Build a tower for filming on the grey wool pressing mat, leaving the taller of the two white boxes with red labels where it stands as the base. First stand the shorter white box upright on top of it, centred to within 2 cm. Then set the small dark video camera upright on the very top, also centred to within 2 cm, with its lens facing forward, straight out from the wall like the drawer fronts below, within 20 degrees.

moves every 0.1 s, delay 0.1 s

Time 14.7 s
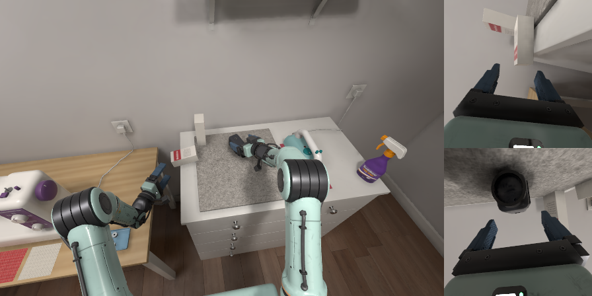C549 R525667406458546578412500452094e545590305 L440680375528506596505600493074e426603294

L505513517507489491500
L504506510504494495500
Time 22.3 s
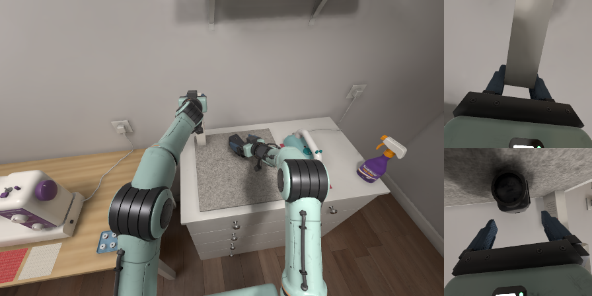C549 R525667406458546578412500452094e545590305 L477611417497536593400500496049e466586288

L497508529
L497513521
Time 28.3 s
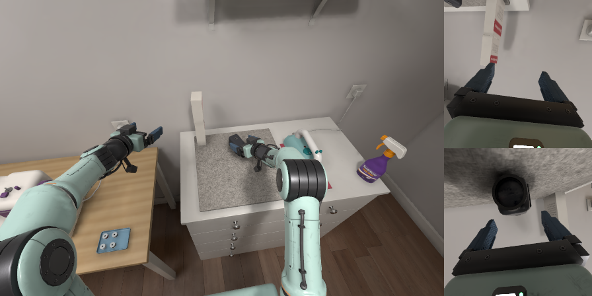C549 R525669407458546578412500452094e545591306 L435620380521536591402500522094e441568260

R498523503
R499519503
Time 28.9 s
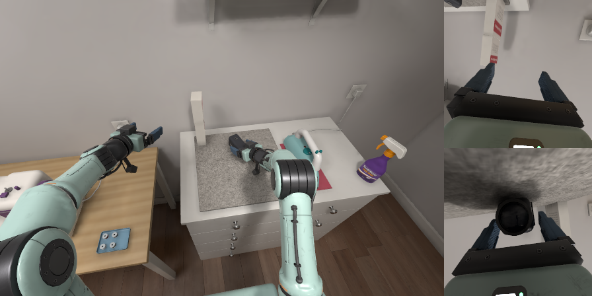C549 R525677408458546578412500452082e544596310 L435620380521536591402500522094e441568260

R500501499500500500494
hold
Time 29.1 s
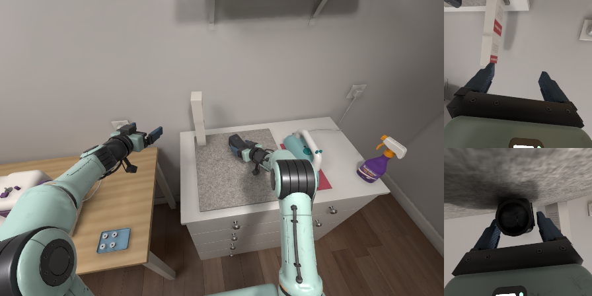C549 R525677408458546578412500452070e544597310 L435620380521536591402500522094e441568260

R500500500500500500494
hold
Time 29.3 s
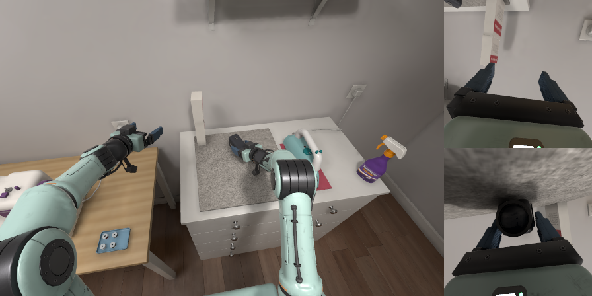C549 R525677408458546578412500452064e544597310 L435620380521536591402500522094e441568260

R500499500500500500494
R500500500
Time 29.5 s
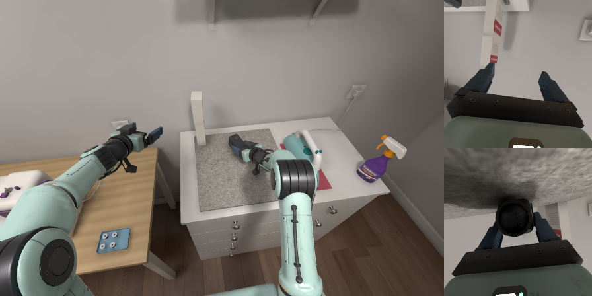C549 R525677408458546578412500452060e544597310 L435620380521536591402500522094e441568260

R500500500500500500494
hold
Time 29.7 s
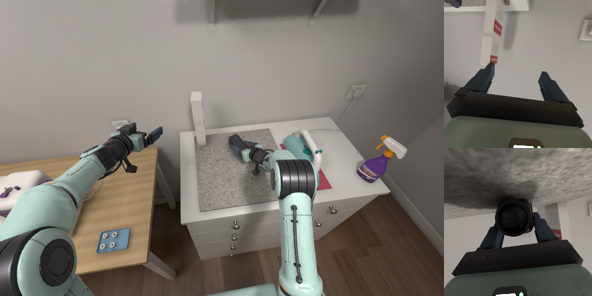C549 R525677408458546578412500452061e544597310 L435620380521536591402500522094e441568260

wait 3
R500493500
R500484500
R497469499
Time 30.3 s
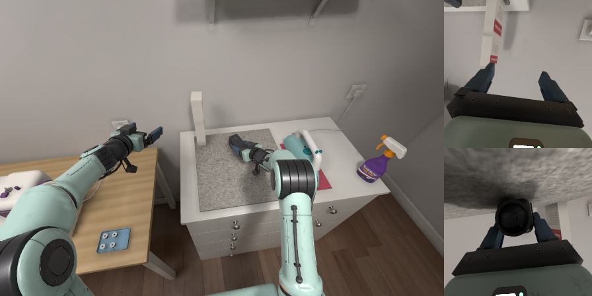C549 R525677408458546578412500452061e544596310 L435620380521536591402500522094e441568260

R493456497
R486446494500501500500e500468474
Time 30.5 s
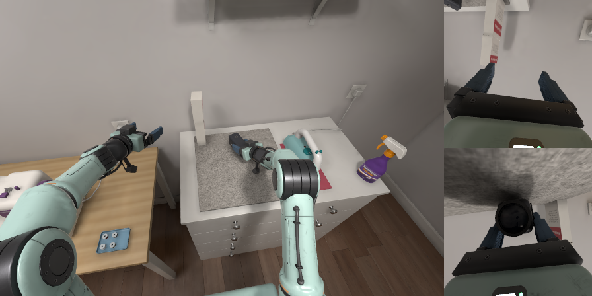C549 R525673408458546578412500452061e544594308 L435620380521536591402500522094e441568260

R479441491500502500500e498466470
R471440488501504500500e496466467
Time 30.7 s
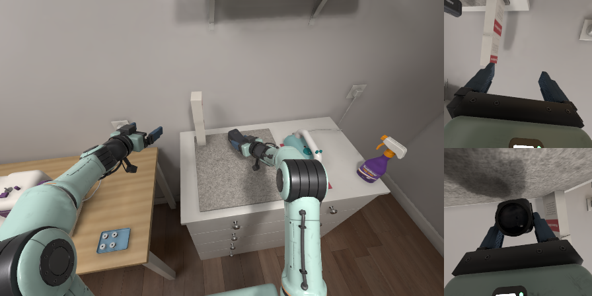C549 R523665407458546578412500453061e545589304 L435620380521536591402500522094e441568260

R468441486501505500500e497469466
R466441485501506500500e497472467
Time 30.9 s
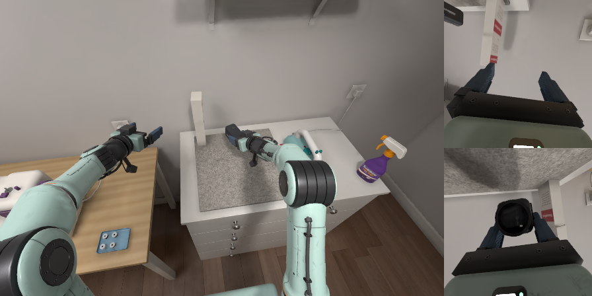C549 R519655405460546579411501454061e544583298 L435620380521536591402500522094e441568260

R465442485500506500500e496475468
R465442485500506501500
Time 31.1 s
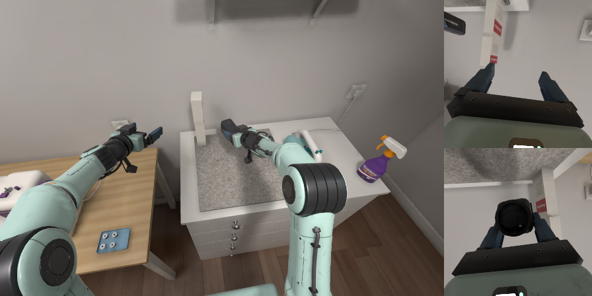C549 R513645403463546580410501457061e544578293 L435620380521536591402500522094e441568260

R465442485500506501500
R465442485501506501500
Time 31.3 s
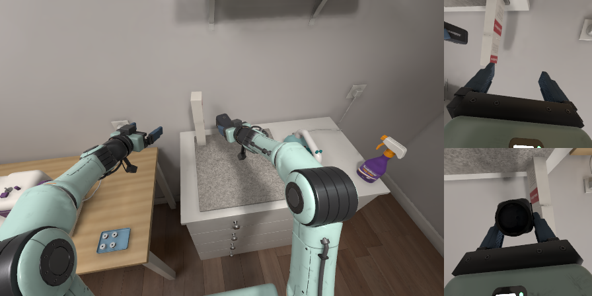C549 R507636401466546582408501461061e543574288 L435620380521536591402500522094e441568260

R464441484501506500500
R465441484501506500500
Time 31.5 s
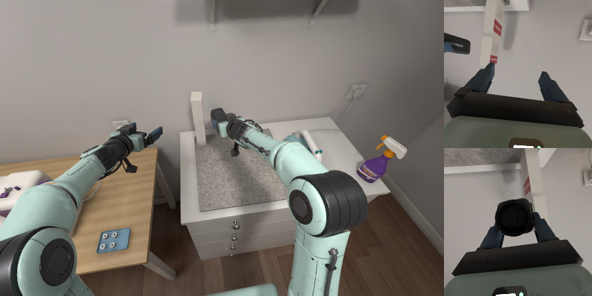C549 R501626398468546583407500464061e543572283 L435620380521536591402500522094e441568260

R465442486501505500500
R468447491501504501500
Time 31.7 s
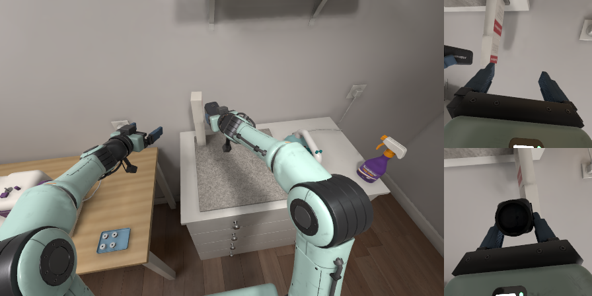C549 R495617395472546584405501468061e541570280 L435620380521536591402500522094e441568260

R472454497500503501500
R479468505
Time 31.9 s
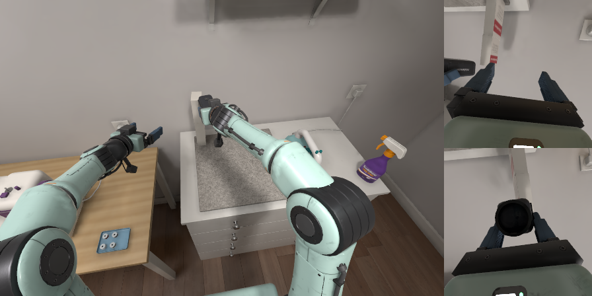C549 R490607394474546585405501470061e540569278 L435620380521536591402500522094e441568260

R487479510500501500500
R494490509
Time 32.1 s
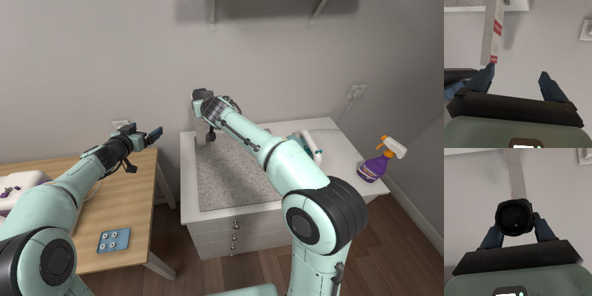C549 R486601394475546585404500472061e538570279 L435620380521536591402500522094e441568260

R498495506
R500498502
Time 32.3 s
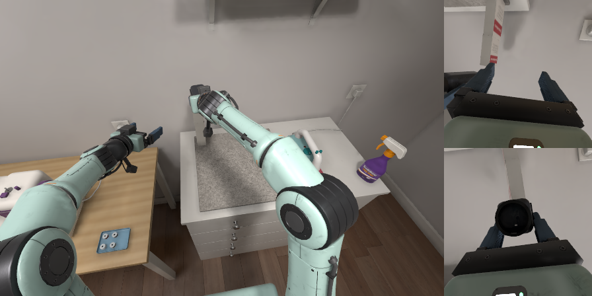C549 R484599396475546585404500472061e537571281 L435620380521536591402500522094e441568260

hold
hold
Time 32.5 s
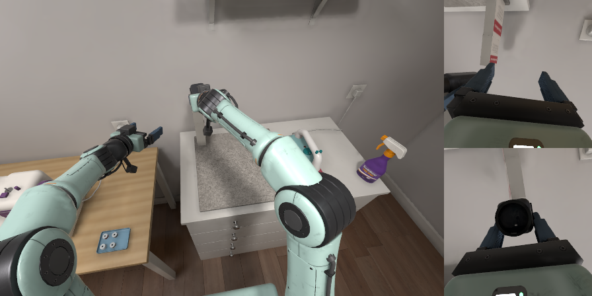C549 R484598396475546585404500472061e537571282 L435620380521536591402500522094e441568260

R498500506
R496501514
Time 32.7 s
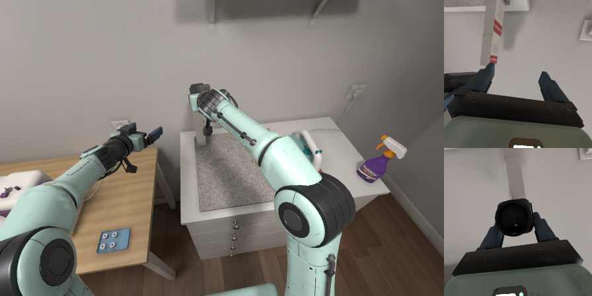C549 R484598396475546585404500472061e537571282 L435620380521536591402500522094e441568260

R492502526
R490502535
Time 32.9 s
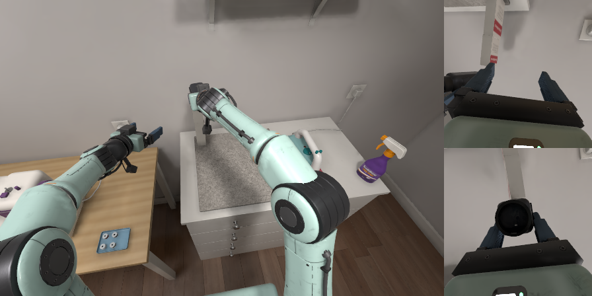C549 R483599399475546585404500472061e536572283 L435620380521536591402500522094e441568260

R487502543501500500500
R486503546
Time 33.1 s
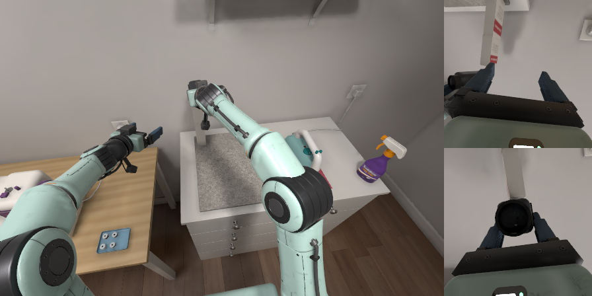C549 R481599405475546585404501472061e533575288 L435620380521536591402500522094e441568260

R487505543
R490507537
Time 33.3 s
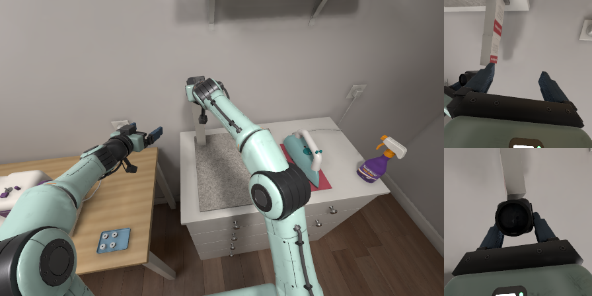C549 R480600411475546585404501472061e529582295 L435620380521536591402500522094e441568260

R494510526
R497513515
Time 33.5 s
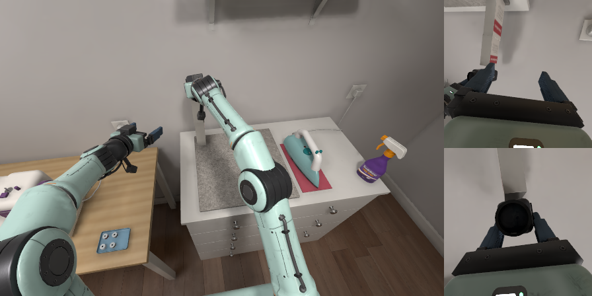C549 R478601417475547585404501472061e525590302 L435620380521536591402500522094e441568260

R499512506
R500509501
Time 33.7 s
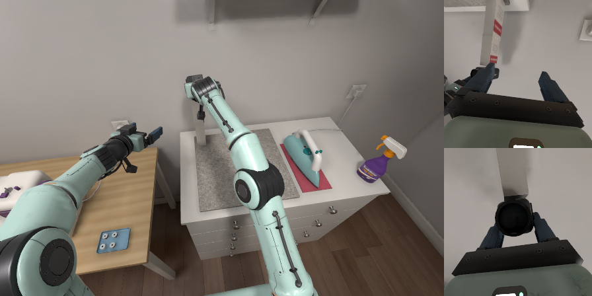C549 R477604421475546585404501472061e523595305 L435620380521536591402500522094e441568260

R500505500
hold
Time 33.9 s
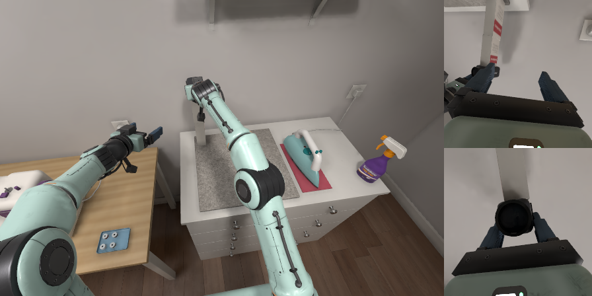C549 R477606421475546585404501472061e523595305 L435620380521536591402500522094e441568260

R500502500
R500502500500500500534
R500502500
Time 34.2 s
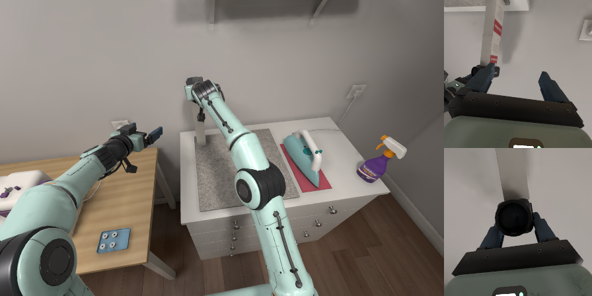C549 R477606421475545586404501472061e523594305 L435620380521536591402500522094e441568260

hold
hold
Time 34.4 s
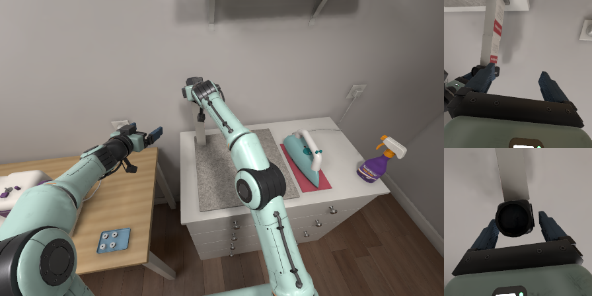C549 R477606421475546585404500472094e523594305 L435620380521536591402500522094e441568260

hold
hold
R502499494
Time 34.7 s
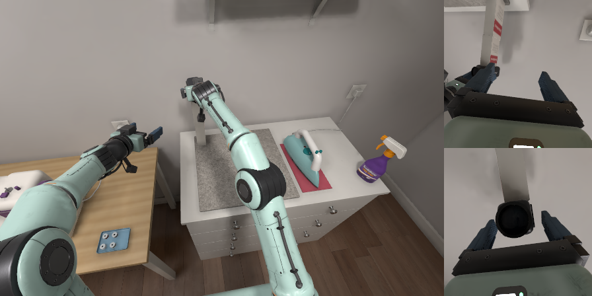C549 R477606421475545586404501472094e523594305 L435620380521536591402500522094e441568260

R504498486
R507494473
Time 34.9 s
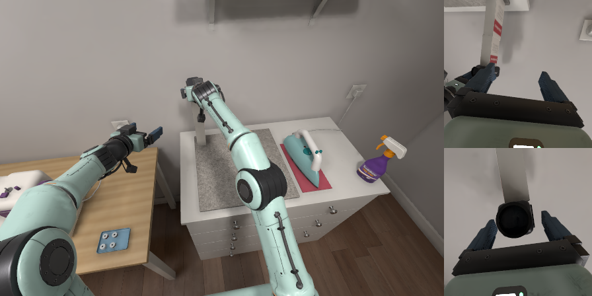C549 R477606420475546585404501472094e524594304 L435620380521536591402500522094e441568260

R512492462500500499500
R515491451
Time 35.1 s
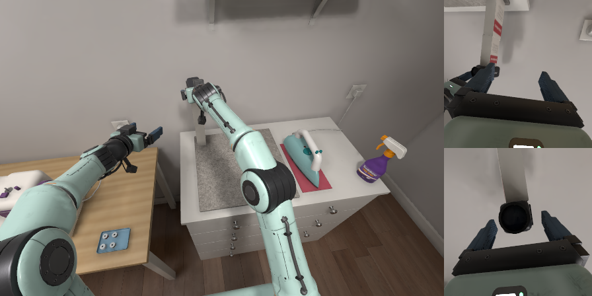C549 R478605416475545586404501472094e526588301 L435620380521536591402500522094e441568260

R518492443
R520493437
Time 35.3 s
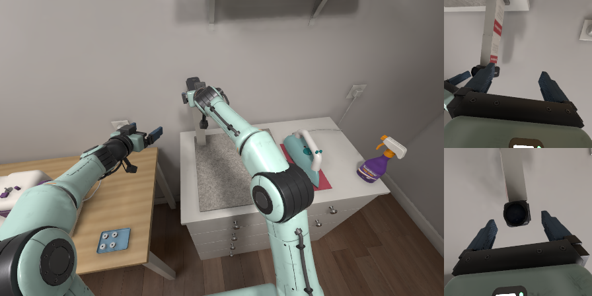C549 R481604408475545586404501472094e529580293 L435620380521536591402500522094e441568260

R521494434
R520495438
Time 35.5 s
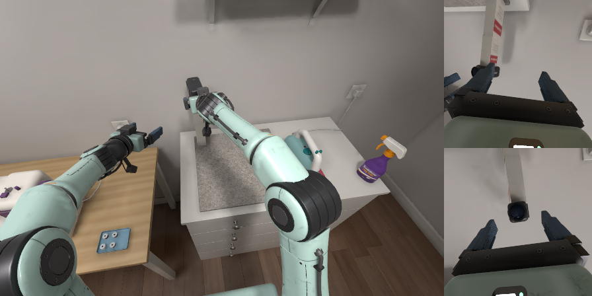C549 R484602397475545586404501472094e534573284 L435620380521536591403500522094e441568260

R517496446
R512497460499500500500
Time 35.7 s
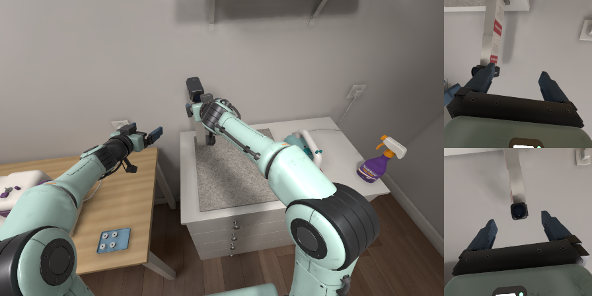C549 R487601387475545586404501472094e539567275 L435620380521536591403500522094e441568261

R508498472
R505499485
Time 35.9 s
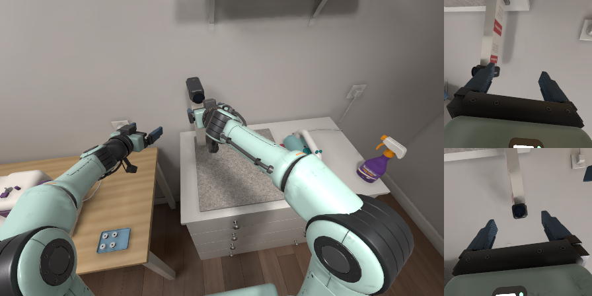C549 R489600381475545586404501471094e544565269 L435620380521536591403500522094e441568261

R502500493
hold
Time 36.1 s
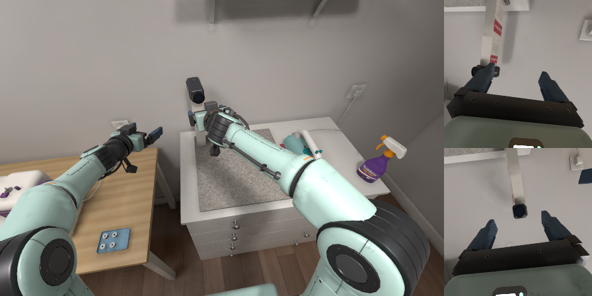C549 R490600378475545586404501472094e547564266 L435620380521536591402500522094e441568260

hold
hold
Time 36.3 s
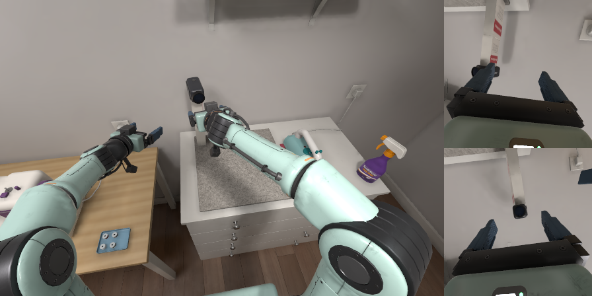C549 R490600377475546585404501472094e547564266 L435620380521536591402500522094e441568260

R500500500
hold
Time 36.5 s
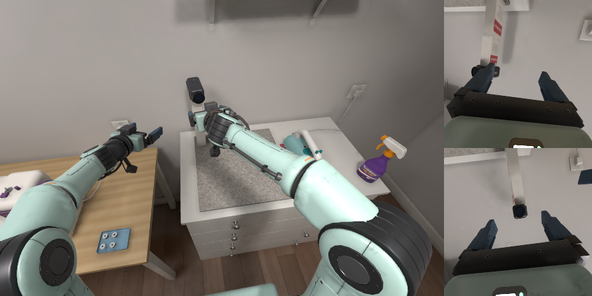C549 R490600377475546585404501472094e547564266 L435620380521536591402500522094e441568260

hold
hold
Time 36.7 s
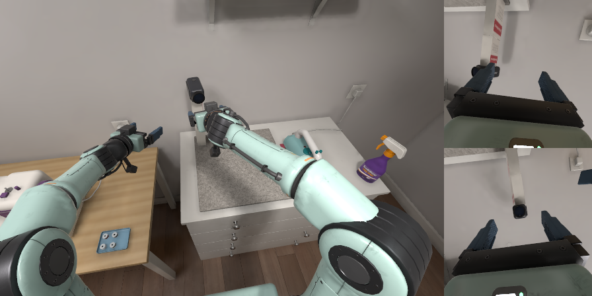C549 R490600377475546585404501472094e547564266 L435620380521536591402500522094e441568260

hold
hold
